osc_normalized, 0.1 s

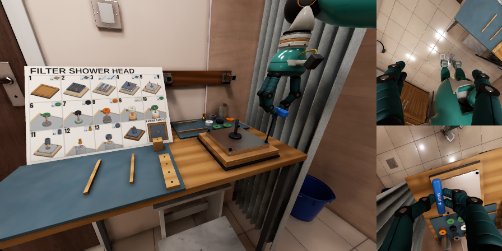R 201 -519 153, 1 1 -100, 72 69 2, 10, tips 0 -14 145, 12 13 146, -12 15 146. L 342 184 389, 0 0 -100, 0 -100 0, 126, tips 0 75 145, 12 -74 147, -12 -74 147. Base. Head -52 22. Camera 165 -73 251, 58 -73 -37, -78 -62 0

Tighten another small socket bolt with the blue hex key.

[0.004, 0.002, 0.000, 0.002, 0.007, -0.335, 1.00, 0.000, 0.000, 0.000, 0.000, 0.000, 0.000, 0.000, 0.000, 0.000, 0.000, 0.000, 0.000, 0.000, 0.000, 0.000, -1.00, 0.000, 0.000, 0.000, 0.000, 0.000, 0.000, 0.000, 0.000, 0.000, 0.000, 0.000, 0.000, 0.000, 0.000]
